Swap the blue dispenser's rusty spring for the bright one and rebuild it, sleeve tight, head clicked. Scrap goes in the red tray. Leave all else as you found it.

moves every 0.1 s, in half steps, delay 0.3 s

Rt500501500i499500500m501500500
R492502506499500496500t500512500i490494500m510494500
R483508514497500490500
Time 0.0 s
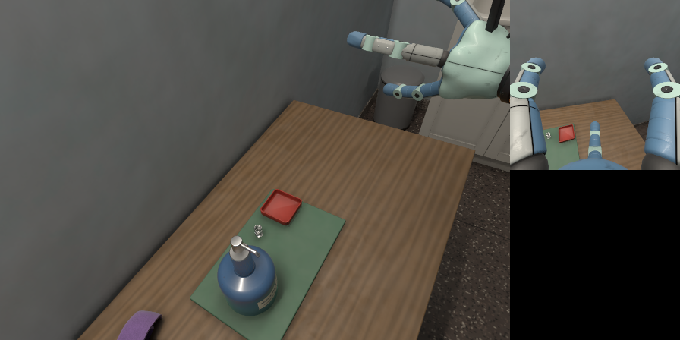C547 R542556358440508580576537554142t500418647i571541647m429541647e617518236

R484508515495500491500t500510499i491495499m509495499
Rt500507499i491495499m509495499
R500500500t500506500i490495500m510495500
Rt500505500i490494500m510494500
Rt500506500i489494500m511494500
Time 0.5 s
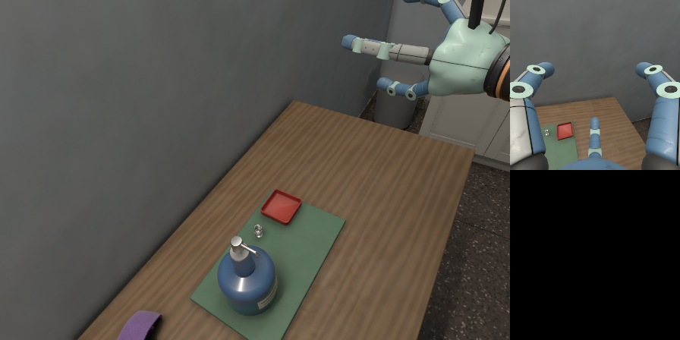C547 R540557360440512579578534553121t500431647i559534647m441534647e616517239

Rt500507500i490494500m510494500
Rt500508500i490494500m510494500
Rt500508500i490494500m510494500
Rt500509500i490494500m510494500
Rt500509500i491495500m509495500
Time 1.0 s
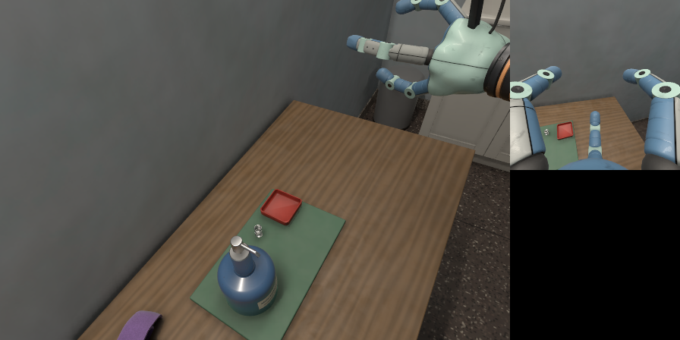C547 R540557360440512579578534553091t500441646i544526647m456526647e616517239

Rt500511500i496497500m504497500
Rt500512500i496498500m504498500
Rt500505500i499499500m501499500
Rt500507498i487492496m513492496
R499502498t500504500i499500500m501500500
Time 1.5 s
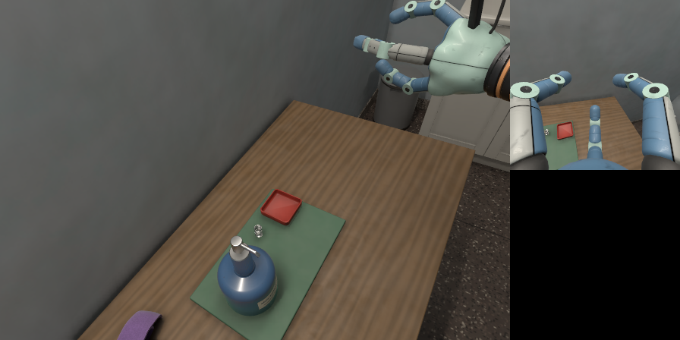C547 R540557360440512579578534553063t500456647i532519647m468519647e616517239

R492510493498498494500t500510498i489494497m511494497
R483522485494496489500t500501501i505503502m495503502
R472536474492492483500
R461550464488490479500
R454562455485486471500
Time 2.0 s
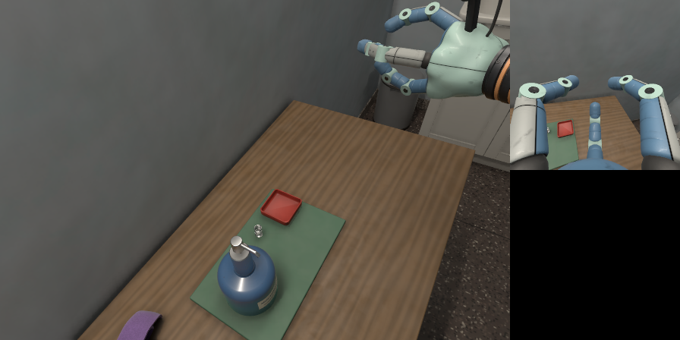C547 R539559359440515579578533553042t500468645i524514645m476514645e616517239

R448568444483482463500
R446568439482478458500
R443570435482476455500
R442566434483474450500
R438562432483470447500
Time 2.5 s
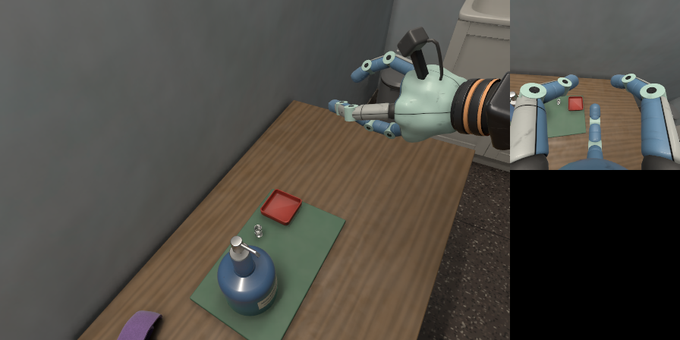C547 R527575348438540568578519560053t500465646i530517647m470517647e619516244

R436552436482466445500
R432542441481464444500
R427532451480462447500
R422526460480460447500
R412520473479460448500
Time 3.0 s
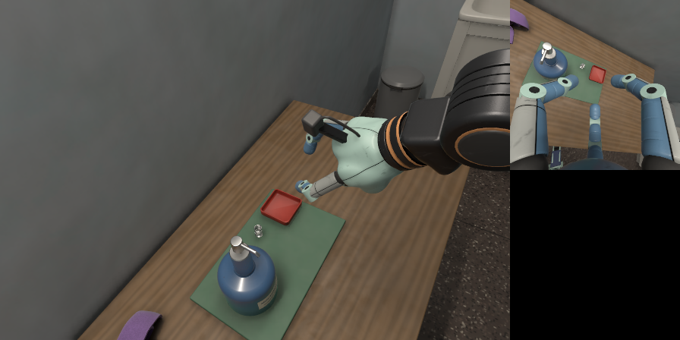C547 R512592330453577543563495577053t500465646i530517647m470517647e612515257

R405518484477458452500
R407522495477460459500
R414526502478464466500
R434526504481472477500
R457522507487482484500
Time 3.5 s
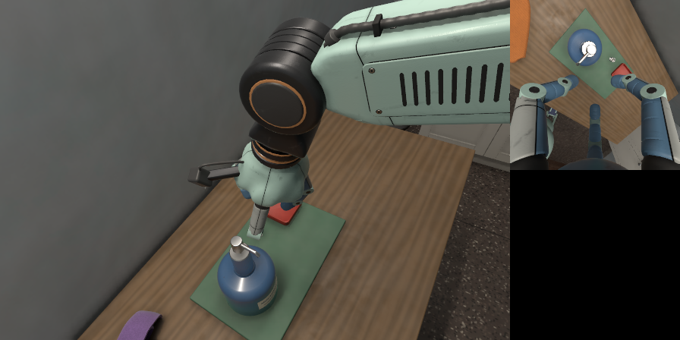C547 R490598321485598514526490596053t500465646i530517647m470517647e582522274

R480512503494490492500
hold
R500500500
hold
R500502503i499499500m501499500
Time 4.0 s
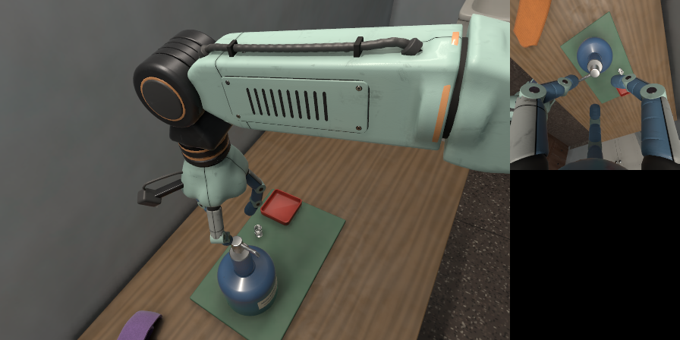C547 R478603322501600500506500600053t500465646i530517647m470517647e557540285

R500514503t500504499i494497498m506497498
R501530502t500503500i496498500m504498500
R500546500t500504500i497498500m503498500
R500556500t500504501i497498501m503498501
R500558500t500504500i496498500m504498500
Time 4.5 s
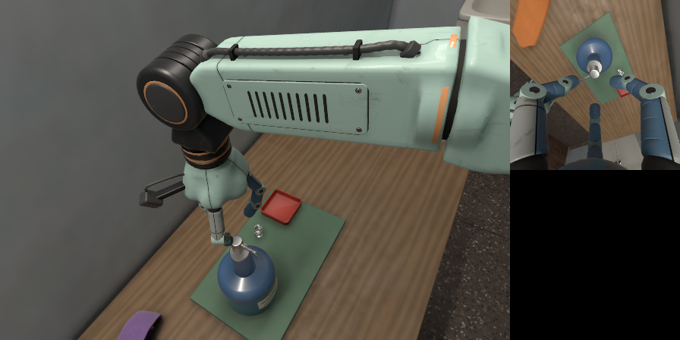C547 R478605322501600500506500600048t500467646i527516646m473516646e557540286

R500554500t500505500
R500544500t500505499i494496498m506496498
R500528500t500512496i486491494m514491494
R500516500t500503499i496498499m504498499
Rt500498501i504503502m496503502
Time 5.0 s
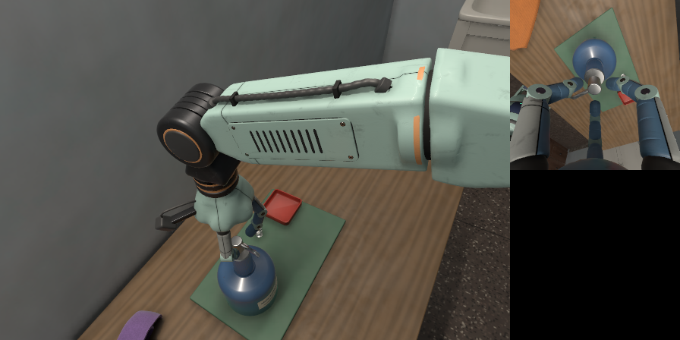C547 R478620322501600500506500600037t500473646i523513647m478513647e556541286

Ri508505503m492505503
Rt500501502i500500502m500500502
hold
Rt500505500
Rt500506500i495497500m505497500
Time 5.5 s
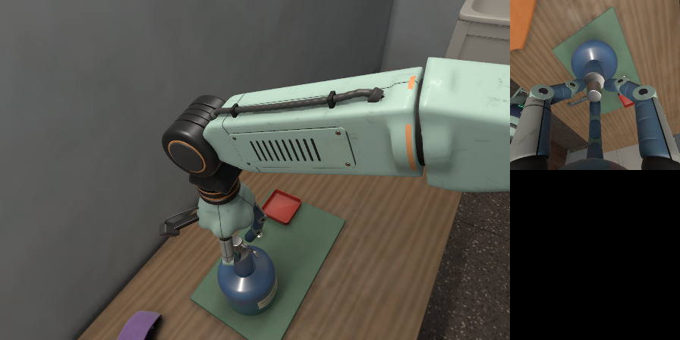C547 R478623322500600500506499600032t500476646i521512646m479512646e555541286

Rt500506500i495497500m505497500
Rt500501500i495497500m505497500
Ri499499499
Rt500513493i485491491m514491491
Rt500526486i472484479m528484479
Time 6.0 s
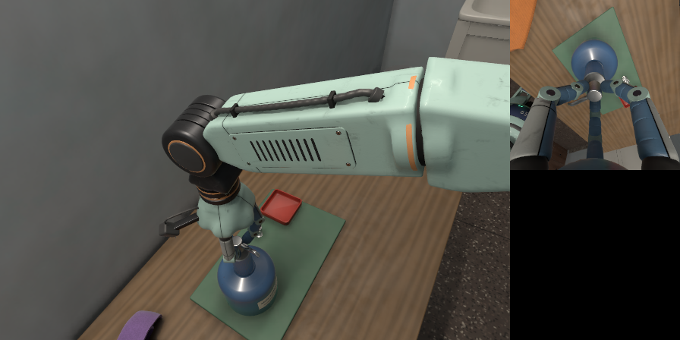C547 R478623322500600500506499600019t500482648i515509647m485509647e555541286

Rt500534477i462478465m537479465
Rt500533478i463479466
Ri464478467
Rt500532479
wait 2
R500486500
R501474502
R505466506
R513468513
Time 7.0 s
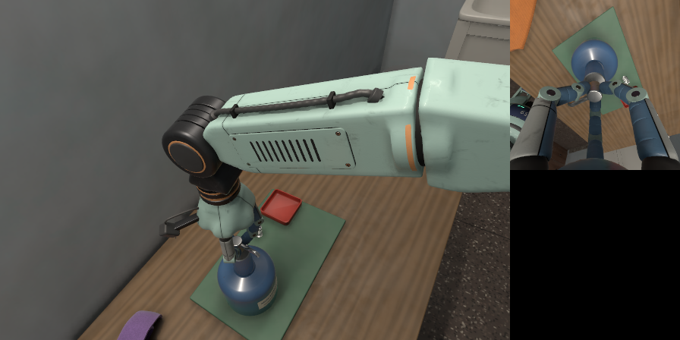C547 R478623322501600500506500600014t500484646i513508646m488508646e555541286

R528482529
R543492545
R560502559
R571514569
R569526570
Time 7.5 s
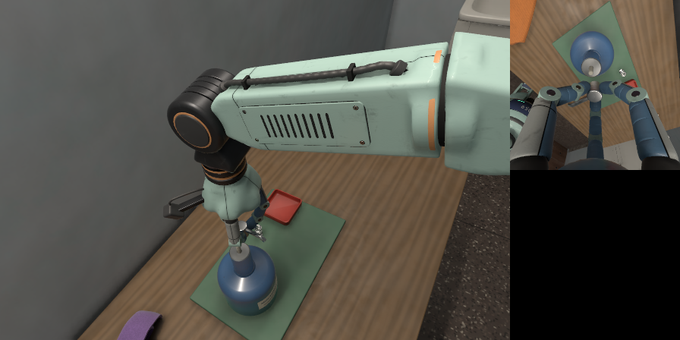C547 R482616327500600501506499600014t500484646i513508646m488508646e558539287

R567538567
R561554564i465477467m535477466
R554566554
R545580546
R537590537
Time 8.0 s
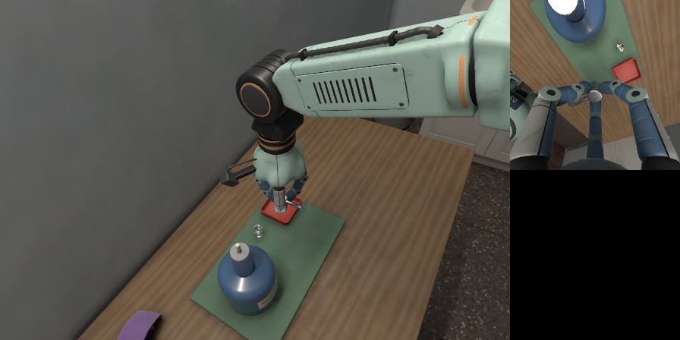C547 R501623345500600500506500600014t500484646i513508646m488508646e566535292

R527598527
R517600517
R510600510
R507594505
R503578503
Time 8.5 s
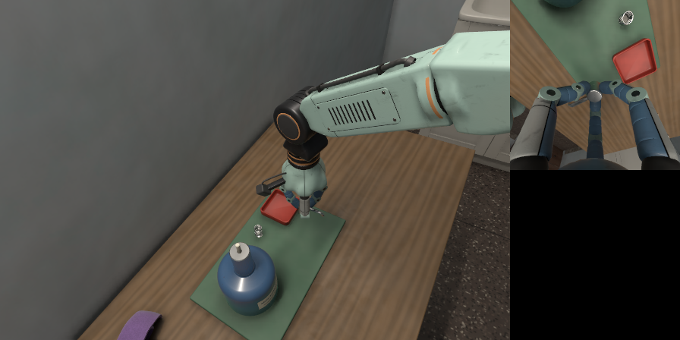C547 R511647355500600500506500600014t500484646i513508646m488508646e565540300

R500554500
R502536499
R500522500
R500510500
hold
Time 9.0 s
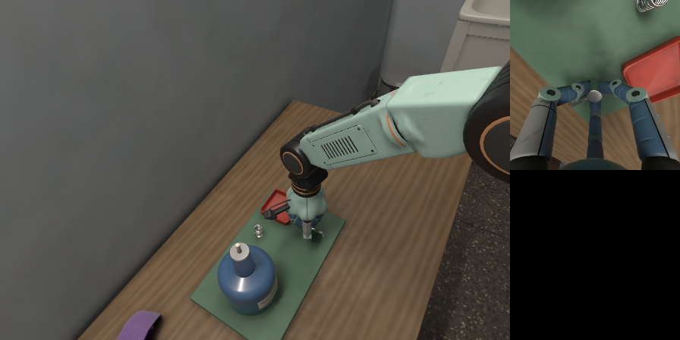C547 R512667356501600500506500600014t500484646i513508646m488508646e559549306

R500504500
hold
Rt500525486i472482478m528481477
Rt500509496i489493494m511493494
Rt500499500i501500500m499500500
Rt500497500i502501500m498501500
Rt500495500i504502500m496502500
Rt500494500i506503500m493503500
Rm494503500
